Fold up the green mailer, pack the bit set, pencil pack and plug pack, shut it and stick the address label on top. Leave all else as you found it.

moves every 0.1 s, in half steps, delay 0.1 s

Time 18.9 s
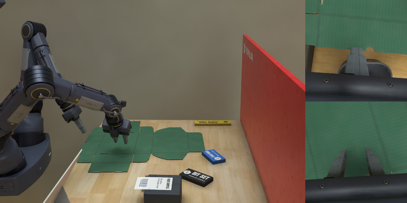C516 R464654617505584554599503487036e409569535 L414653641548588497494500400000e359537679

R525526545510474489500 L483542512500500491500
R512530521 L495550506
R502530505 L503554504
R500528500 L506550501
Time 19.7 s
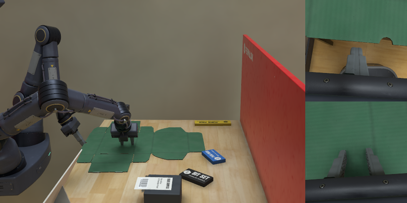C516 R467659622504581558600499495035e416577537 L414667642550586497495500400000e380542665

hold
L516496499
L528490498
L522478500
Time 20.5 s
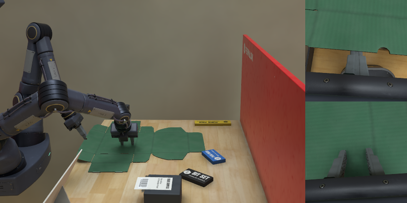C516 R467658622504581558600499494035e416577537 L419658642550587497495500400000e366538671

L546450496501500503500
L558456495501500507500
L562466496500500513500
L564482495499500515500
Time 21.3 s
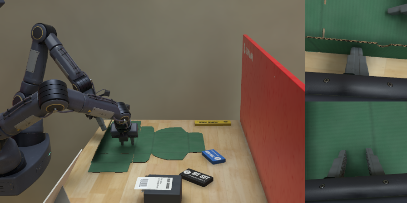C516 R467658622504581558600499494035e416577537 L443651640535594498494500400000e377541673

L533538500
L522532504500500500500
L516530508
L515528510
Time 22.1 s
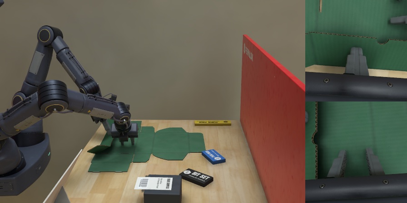C516 R468658622505581558600499494035e416578537 L447655640535594496493499400000e382543672

L508520520
L508518521
hold
L503516521
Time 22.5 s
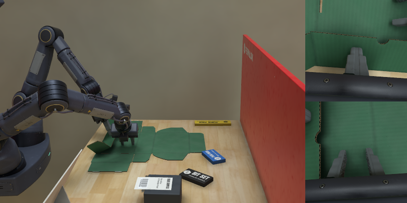C516 R468658622505581559600499494036e416577537 L448655641535594496493498400000e382543672

L501514521
R493526501496498503500 L501512521
L499512520
L500512518
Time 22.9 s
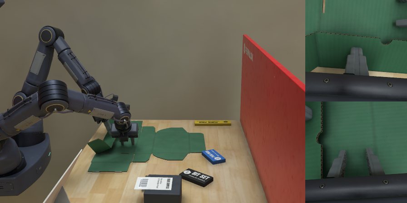C516 R468658622505581559600499494036e416577537 L448656643535594496493499400000e382543672

L500510518
L500510518
L500510518
L498510517
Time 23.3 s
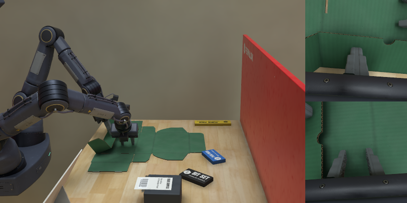C516 R468658622505581559600499493036e416577537 L448656644535594496493499400000e382543673

L498510517
L498510517
L498510517
L499510515
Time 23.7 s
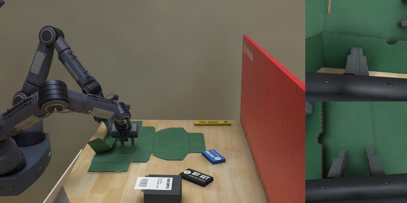C516 R468658622505581559600499493036e416577537 L448656645535594497493499400000e382543674

L499510515
L499508515
L498508517
L498510517
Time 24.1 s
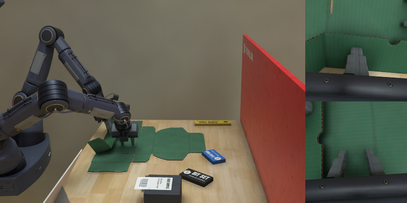C516 R468658622505581559600499494036e416577537 L448656647535594497494499400000e382543674

L499510515
L499508515
L499508515
L499508515
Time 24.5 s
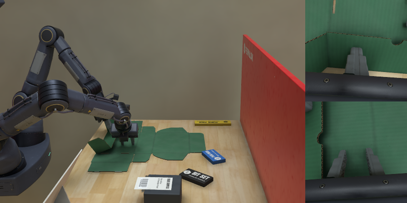C516 R468658622505581559600499494036e416577537 L448656648535594497494499400000e382543675

L499508515
L499508515
L499508515
L499510515
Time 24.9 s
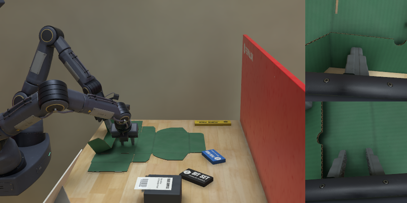C516 R468658622505581559600499493036e416577537 L448656649535594497494499400000e381543676

L500510513
L499508515
L499508515
L499508515
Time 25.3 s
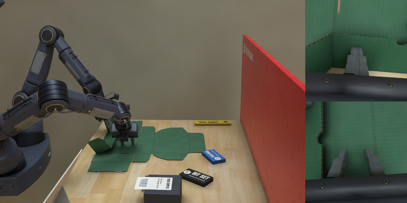C516 R468658622505581559600499493036e416577537 L448656650535594497494499400000e381543676

L500508513
L499508515
L499508515
L500508513
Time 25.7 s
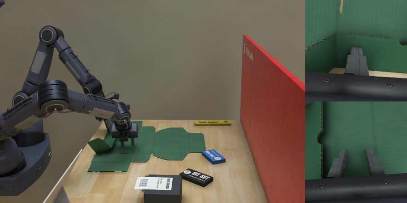C516 R468658622505581559600499493036e416577537 L448656651535594497494499400000e381543677

L500508513
L501508516
hold
L499508515
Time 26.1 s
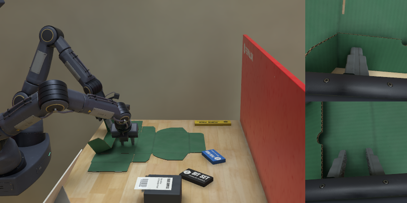C516 R468658622505581559600499493036e416577537 L448656652535594497494499400000e381544678

L499508515
hold
hold
hold
L478480509
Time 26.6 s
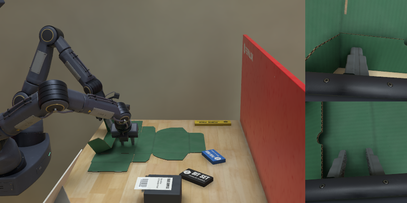C516 R468658622505581559600499493036e416577537 L448656653535594497494499400000e381544678

L455456512503498499500
L434456508502500492500
R492522498495498502515 L430470507500500487500
R486502493483498503500 L440468514495500493500
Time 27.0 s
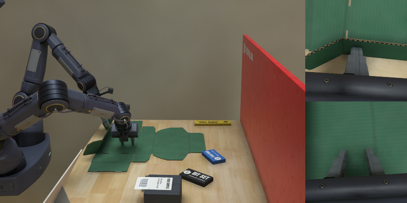C516 R468658622505581558600499494036e416577537 L438649655539592498494500400000e364539683

R478478485471498504500 L457458524490502502500
R473442478459498502500 L478440536489504515500
R466414473450500503500 L498424537483508525540
R448416479445500503500 L524430525467512531540
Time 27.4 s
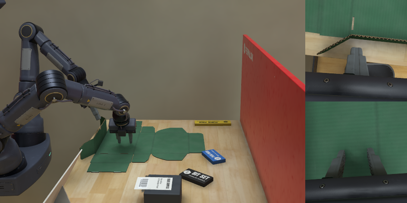C516 R463651618502593537600500495051e409563548 L431638661534594490493492401000e349540691

R430436489450500503500 L549446508452512530540
R418452496457500502500 L573462500441512530540
R411470500468500502500 L586476492440510529535
R410486503483500503500 L595488492442508528500
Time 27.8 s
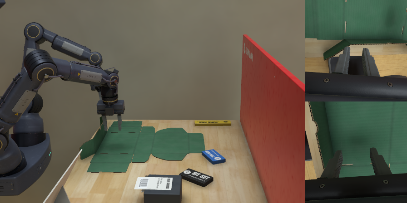C516 R448638617501600505600499495051e399552558 L443627663511588455490455411036e370542689

R414496503 L591496495446506525500
R447500499 L555502497465502517500
L517504497
R494498499
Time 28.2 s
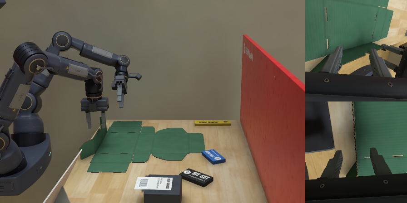C516 R435637617500600500600500495051e393549557 L458625662496570429496429430050e389552691

L498502499
hold
R499500497498500499500
R498508499 L516502499494498499500
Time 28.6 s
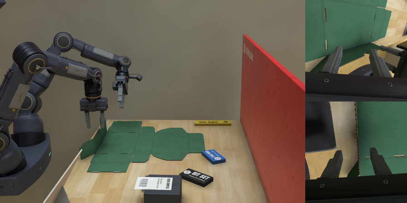C516 R434637617500600500600500495051e393549557 L458626662496570429496429430050e390552691

R499522502500502500500 L548506501484496497500
R502530501 L572510503475496497500
R500534500 L576510503473496496500
R498534499500502500500 L573510504473494496500e563570512
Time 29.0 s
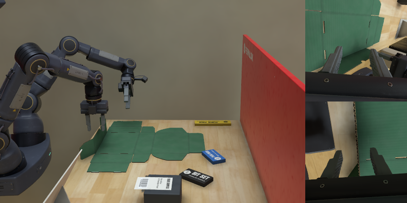C516 R435642617500600500600500494051e396550559 L470627663499560420497420440050e401563695

R498532499 L572508503473494496500
R500532500 L576508503473494496500
R500532500500502500500 L578508504471492495500
R498532499500502500480 L567510503473494496500
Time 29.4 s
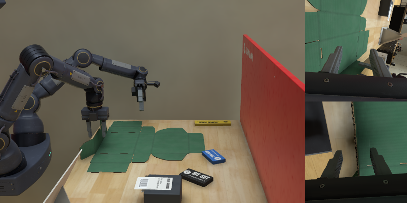C516 R435649618500600500600500493051e399552561 L487629664504543410496410457050e414582698

R498534499 L556512503478496496500
R500534500 L539516501484496497500
R502536501 L518520500
R501528498 L505516498
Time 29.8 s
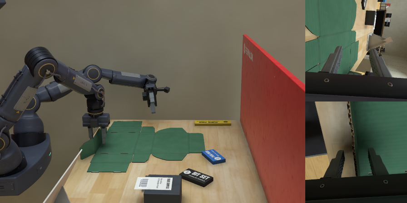C516 R435657618499600500600501492031e402555563 L498633665507529405495405471050e420598698

R499514497
hold
hold
R498500499500500500470
